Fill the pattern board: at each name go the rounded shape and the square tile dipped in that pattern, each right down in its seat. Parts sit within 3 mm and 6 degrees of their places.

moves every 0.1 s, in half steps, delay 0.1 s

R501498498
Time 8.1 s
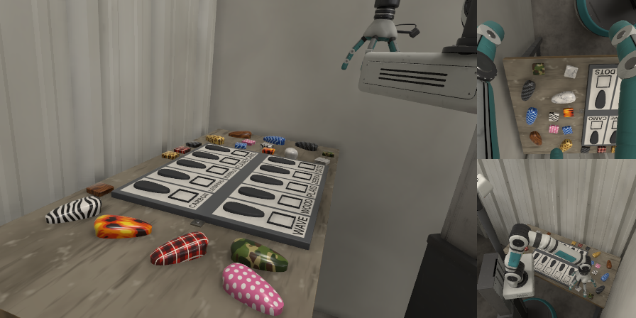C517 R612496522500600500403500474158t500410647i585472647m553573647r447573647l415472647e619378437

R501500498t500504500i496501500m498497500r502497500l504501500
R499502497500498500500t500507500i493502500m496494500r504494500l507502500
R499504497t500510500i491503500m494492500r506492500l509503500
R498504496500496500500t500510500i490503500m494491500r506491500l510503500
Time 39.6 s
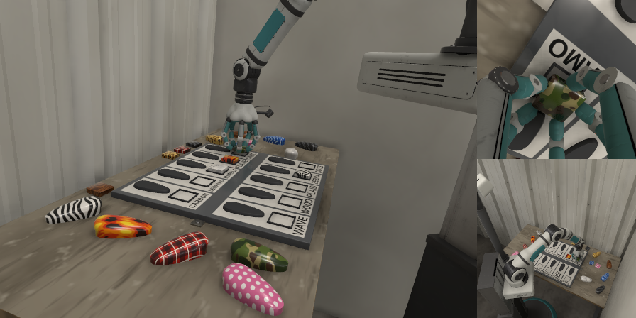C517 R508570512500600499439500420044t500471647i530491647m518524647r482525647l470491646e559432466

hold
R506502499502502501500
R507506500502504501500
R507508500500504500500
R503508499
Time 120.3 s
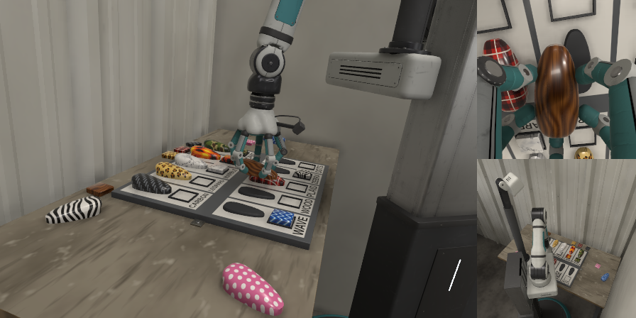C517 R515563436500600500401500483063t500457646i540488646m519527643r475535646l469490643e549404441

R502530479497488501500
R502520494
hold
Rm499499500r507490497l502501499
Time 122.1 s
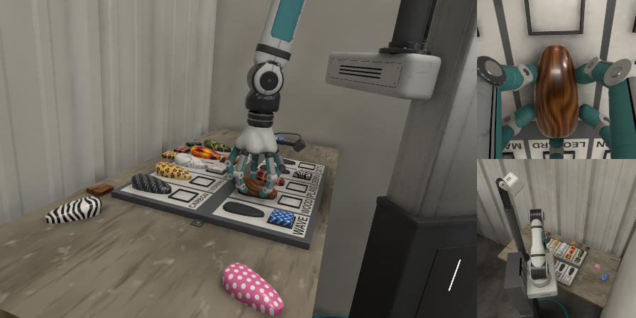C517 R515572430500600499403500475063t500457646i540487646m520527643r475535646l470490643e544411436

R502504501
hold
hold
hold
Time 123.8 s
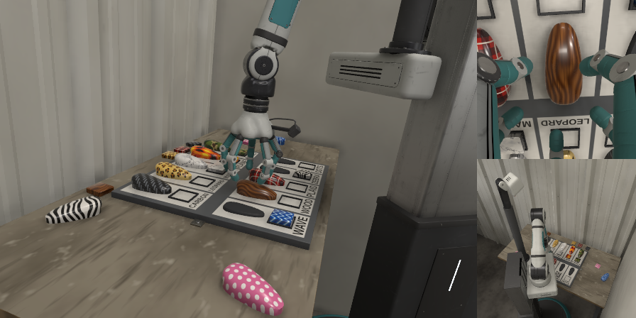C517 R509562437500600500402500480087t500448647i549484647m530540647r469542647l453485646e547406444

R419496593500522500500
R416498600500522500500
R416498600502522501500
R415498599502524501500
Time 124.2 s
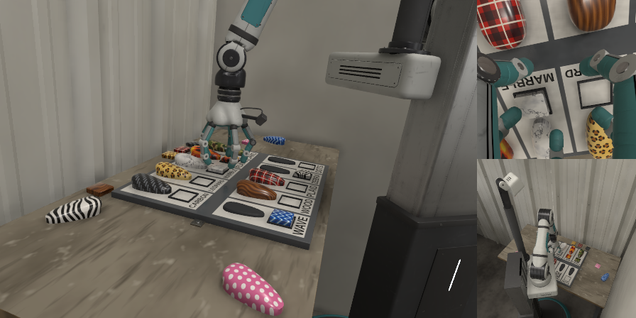C517 R491561457500600499400500496087t500449646i549484647m530541646r469542647l451485647e543412456

R413498598502524501500
R412498600502524501500
R416498598502522501500
R424500589502520501500
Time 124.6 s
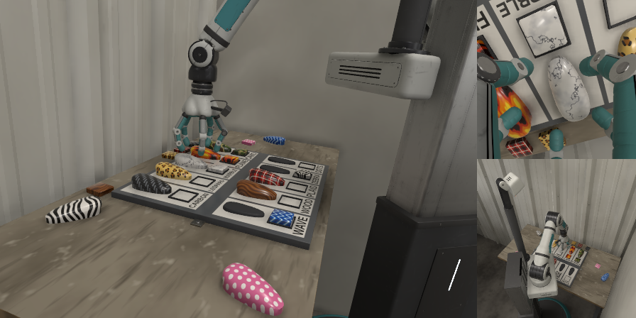C517 R472562479501600499401501514087t500449646i549484647m530541646r469542647l451485647e537423467

R433504578501518503500
R448514559501514503500
R465522542502510501500
R481524521
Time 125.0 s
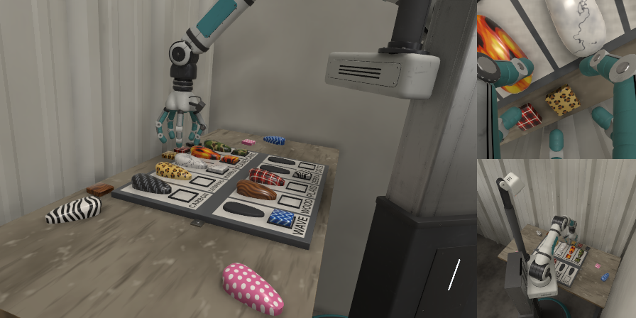C517 R458564495500600499403500526087t500449646i549484647m530541646r469542647l451485647e534437474

R493520507
R500510500
R503502499
hold
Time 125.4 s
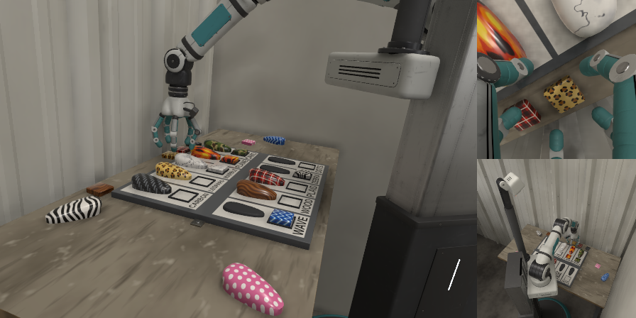C517 R456568497500600500404500527087t500449646i549484647m530541646r469542647l451485647e533440475

R504498498
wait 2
Rt500499501
R505496496
hold
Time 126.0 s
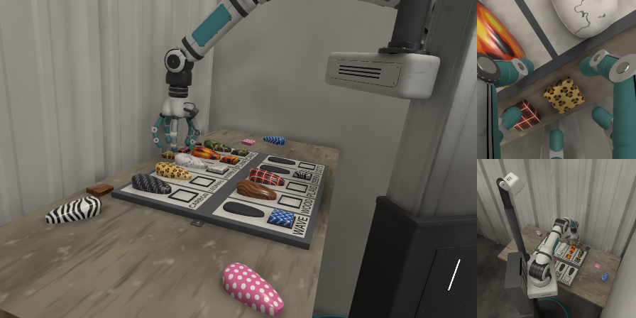C517 R457568496500600500404500527087t500449647i549484647m530541646r469542647l451485647e533440475

hold
R501498498
hold
R501498498500502500500t500505501i496502500m502503500l504501500
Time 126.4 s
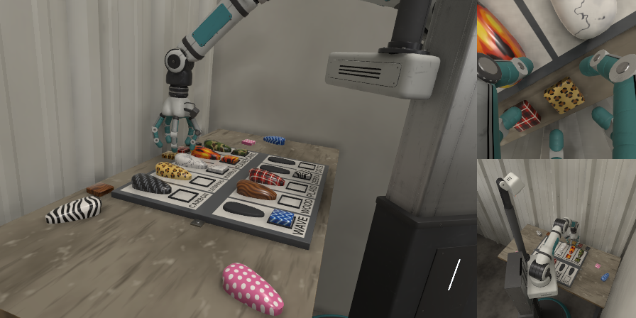C517 R457568496500600500404500526087t500448647i549484647m530541646r469542647l451485647e533440475

hold
Rt500505501i496502500l504501500
Rt500511498i496501500l504501500
Rt500513497i496501500r501499500l504501500
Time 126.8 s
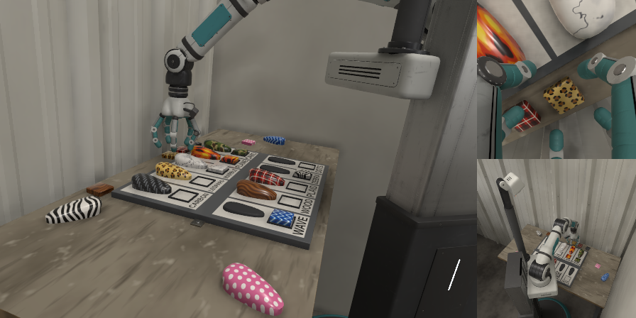C517 R456568496500600500404500527085t500455648i545486647m532544646r469542647l455486647e533440475

Rt500512497i496501500l504501500
Rt500510498i496501500l504501500
Rt500509498i496501500l504501500
Rt500508498i496501500l504501500
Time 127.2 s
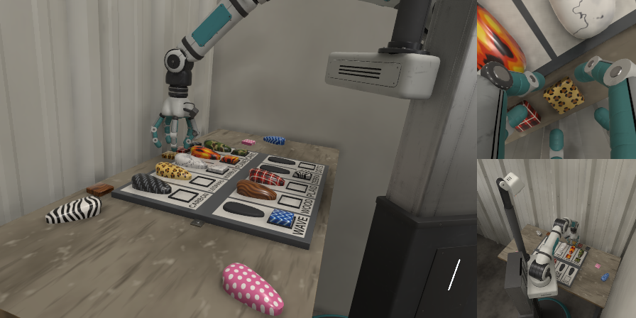C517 R456568496500600500404500527075t500469645i540487647m532544646r470541647l460487647e533440475

Rt500508498i496501500l504501500
Rt500508498i496501500l504501500
Rt500508498i497501500l503501500
Rt500507498
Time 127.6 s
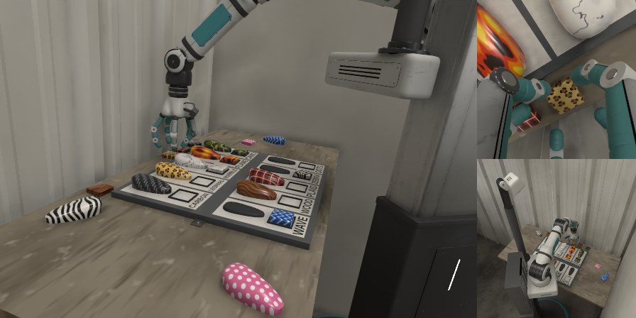C517 R456568496500600500404500527069t500478643i536488647m532544646r470541647l464488647e533440475

Rt500511496
Rt500511495
R500498500t500511495
R497500501t500510495
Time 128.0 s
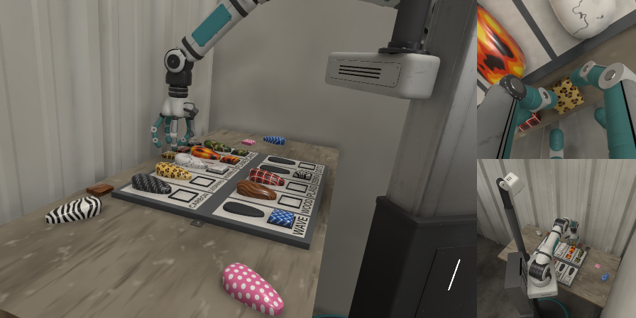C517 R456568496500600500404500527061t500490638i535488647m532544646r470541647l465488647e533440475

R499504502t500510495
R500506500t500510495
R498504499t500509494
R498506499t500509494
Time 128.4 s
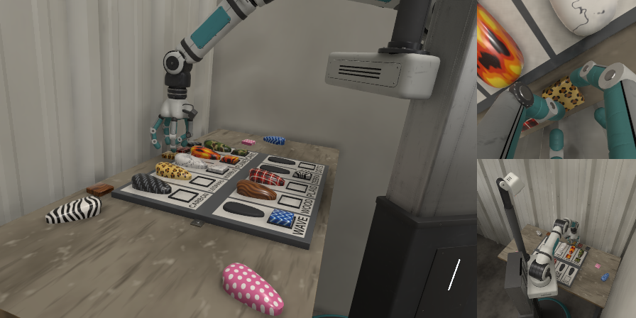C517 R456569497500600500404500527056t500502632i535488647m532544646r470541647l465488647e532442475

R500508500t500511489
R500510500t500511489
R500510500t500510490
R501510498t500510489
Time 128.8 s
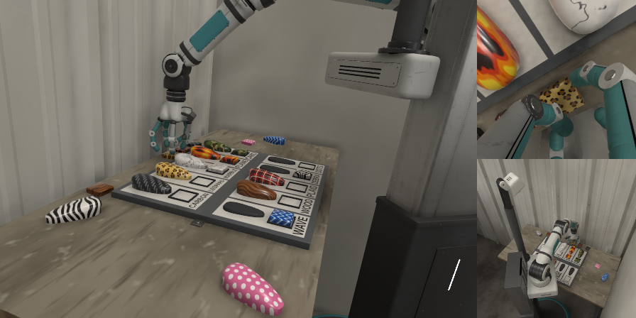C517 R455572497500600500404500527064t500515621i535488647m532544646r470541647l465488647e532444475

R504510498t500509489
R504512498t500508490
R503510499t500505492
R503508499
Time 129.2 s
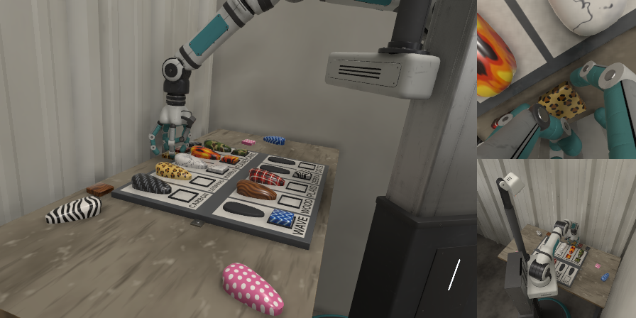C517 R455575497500600500404500527072t500527607i535488647m532544646r470541647l465488647e531447475

R503504499t500501497
R503502499t500501497
R501500498t500500497
Rt500500496
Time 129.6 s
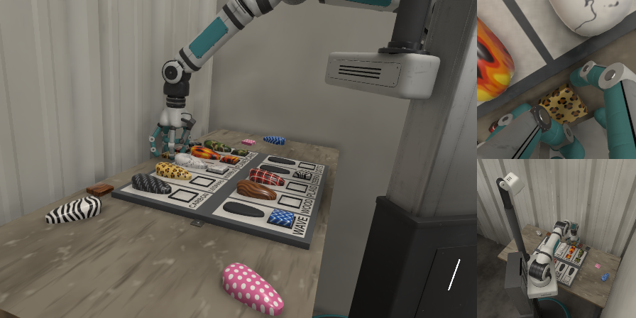C517 R455576497500600500404500527073t500528604i535488647m532544646r470541647l465488647e531448475

R504498498
hold
hold
Rm497496501r504495500
hold
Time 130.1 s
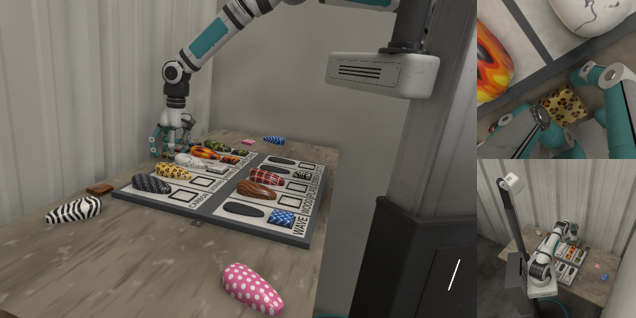C517 R455576497500600500404500527073t500528600i535488647m532544646r470541647l465488647e531448475

Rm496495501r504495500
Rm496495500r504495500
Rm496495500r504495500
Rm496494500r504495500
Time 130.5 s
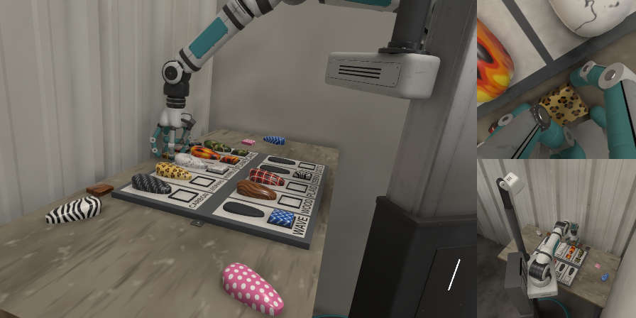C517 R455576497500600500404500527064t500528600i535488647m529539647r474536647l465488647e531448475

Rm496495500r504495500
Rm496495500r503495500
Rm496494500
Rt500500501m496495500
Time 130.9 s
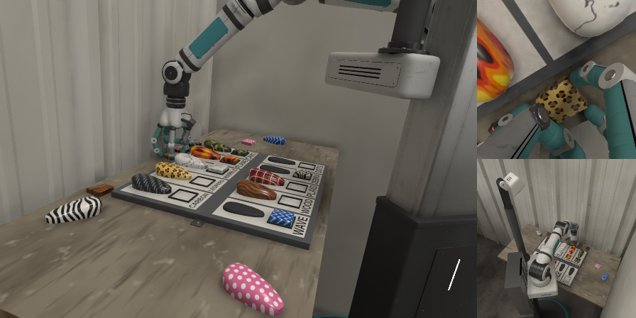C517 R455576497500600500404500527054t500528600i535488647m524533647r479530647l465488647e531448475

hold
Rt500501500
Rt500500499i495502500m498497499r501498499l505502500
Ri496501501l504501501
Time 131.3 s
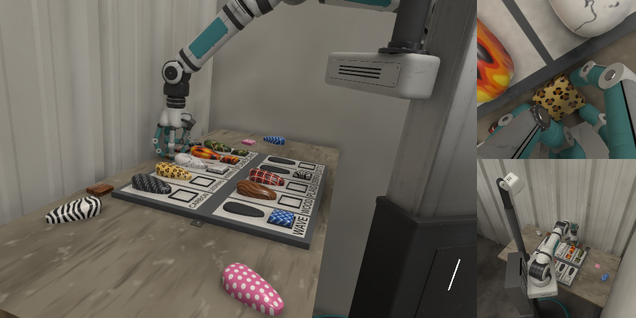C517 R455576497500600500404500527049t500528601i535488647m520528647r479528647l465488647e531448475

Ri496501501r501498500l504501501
Ri496501501r501499500l504501501
Rt500500501i496502500l504502500
Ri496502500l505502500
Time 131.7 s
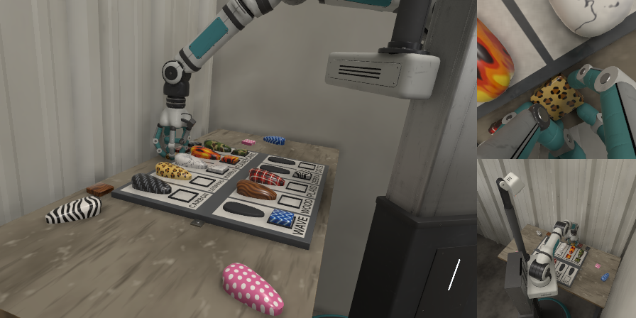C517 R455576497500600500404500527047t500528600i531489648m519526646r480527647l469490648e531448475

Ri496502501r502499500l506502499
Rt500500499l506502499
Ri495502500r503498499l506502499
Ri494503498l507502498
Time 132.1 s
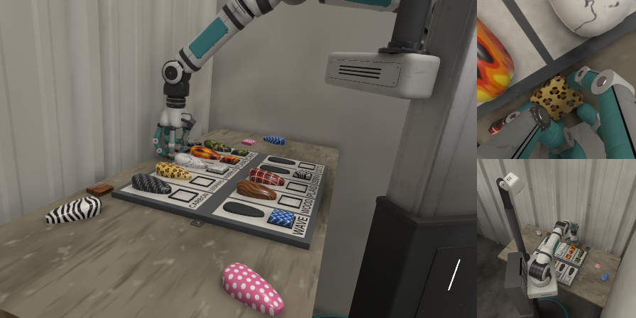C517 R455576497500600500404500527046t500528600i530490650m519526646r481527647l473491648e531448475

Rr503497498l508502497
Rt500500501i494502498r502496498l509502496
hold
hold
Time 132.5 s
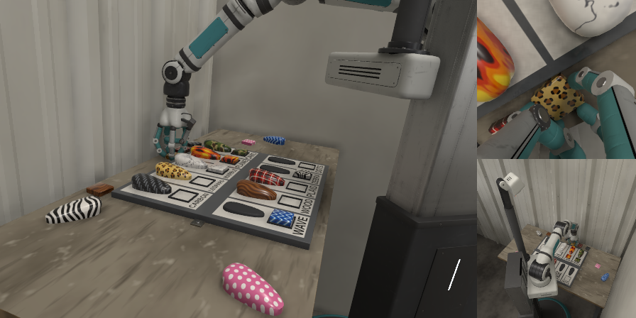C517 R455576497500600500404500527046t500528600i531491650m519526646r482527646l475492648e531448475

R503486499
R504472498
R503454495
R507442490500502500500
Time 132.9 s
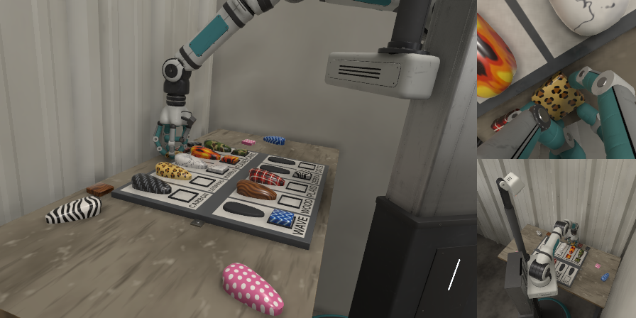C517 R455572497500600500404500527046t500528601i532491650m519526646r482526646l475492647e532444475

R515442474
R523452455
R534470434500502500500
R545486415
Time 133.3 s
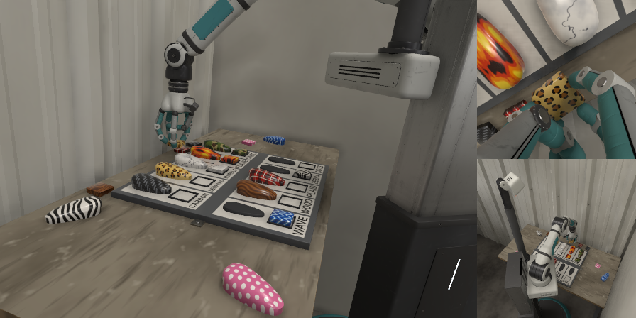C517 R457563492500600500404500528045t500528601i532491650m519526646r482526646l475492647e534434472

R553496399500502500500
R557498389500504500500
R561498384
R559498386498504499500
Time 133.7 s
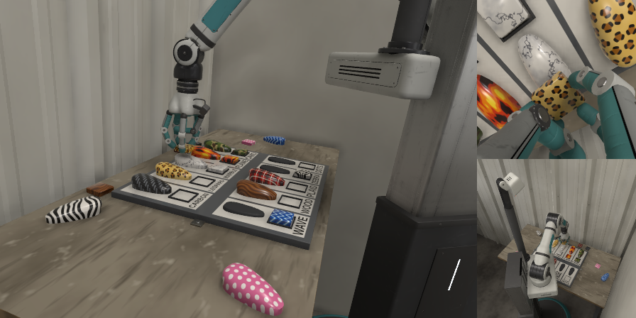C517 R469561468500600500405499531046t500528601i532491650m519526646r482526646l475492647e537420458

R554502397
R547508411
R537520431500502500500
R528532451
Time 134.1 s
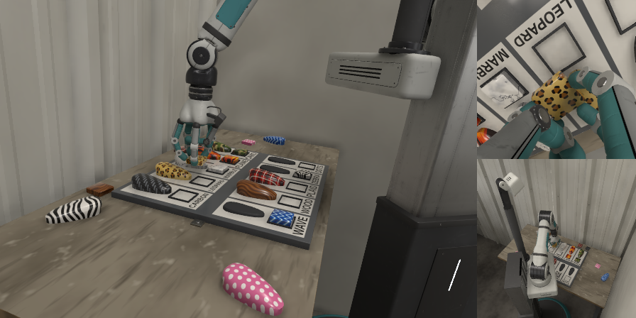C517 R480563447500600500405500532046t500528601i532491650m519526646r482526646l475492647e539417448

R516534472
R507526490
R503514499
hold
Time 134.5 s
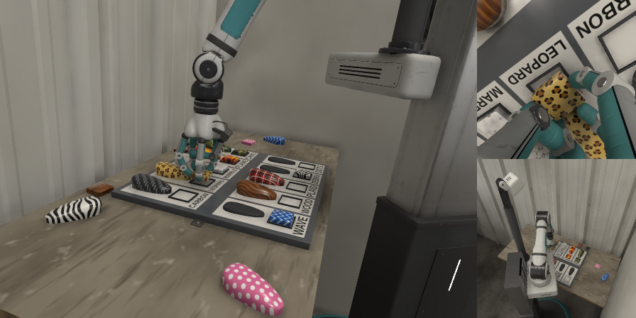C517 R483569441500600500406500533046t500528601i532491650m519526646r482526646l475492647e538420445

hold
hold
hold
hold
hold
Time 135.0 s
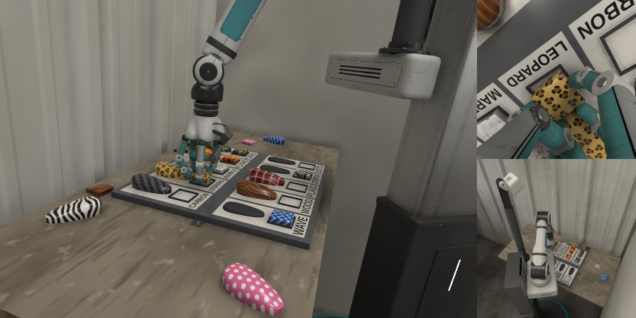C517 R483570442500600500406500533046t500528601i532491650m519526646r482526646l475492647e537420445

R500498500
hold
R502498501
hold
R503498502500502500500
R505500503500510500500
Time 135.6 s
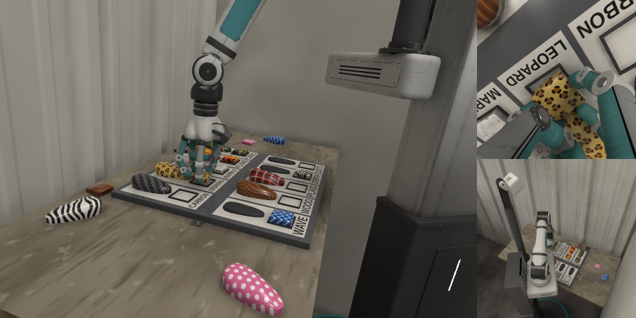C517 R483570442500600500406500533046t500528601i532491650m519526646r482526646l475492647e537420445

R507502504500518500500
R507504504500520500500
R505504503499514502500
R503504502499508502500
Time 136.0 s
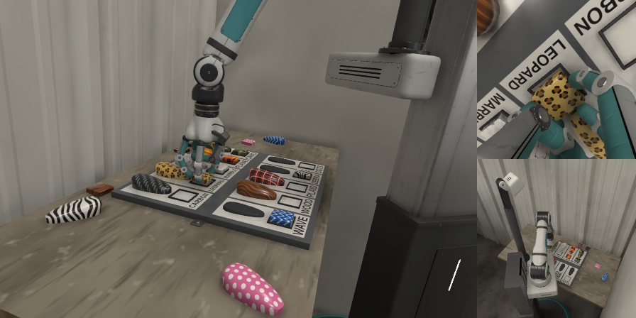C517 R483571442500600500410500544045t500528601i532491650m519526646r482526646l475492647e537421446

R503504499
R503502499
hold
hold
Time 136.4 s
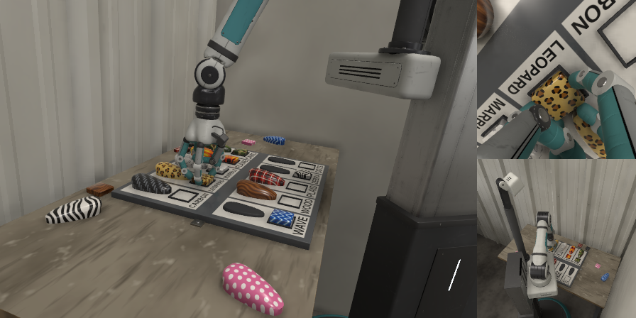C517 R484572442499600500411500546046t500528601i532491650m519526646r482526646l475492647e537421446

hold
Ri505498500m503505500r498503499l496499499
hold
Rm503505500
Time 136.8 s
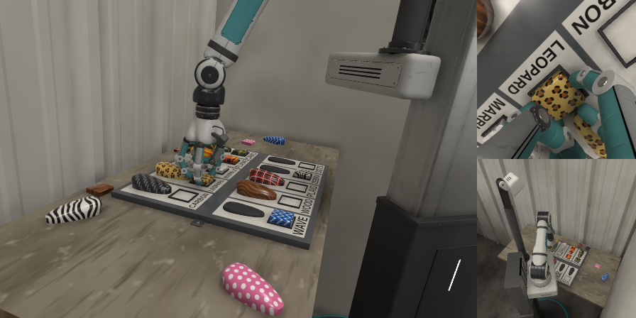C517 R484572442500600500411500546048t500528601i534490650m521528646r481528645l474491646e537421446

Ri505498500m503505500r496505500l495498500
Ri503499500m504506501r496506501l494498501
Ri501500500m505507501r496505501l494498501
Rm504506502
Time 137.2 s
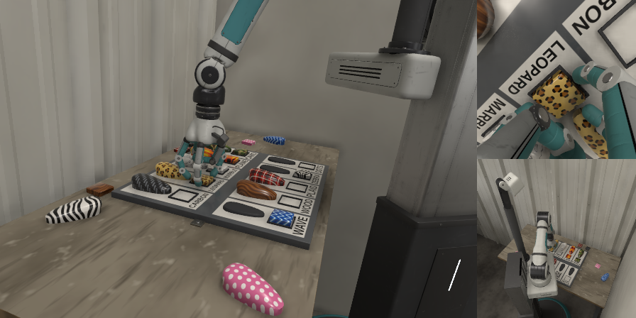C517 R484572442500600500411500546055t500528601i538489650m524532646r477532645l469489647e537421446

Rm501504501
Rm498501501
Rm494497500
Rm493497499
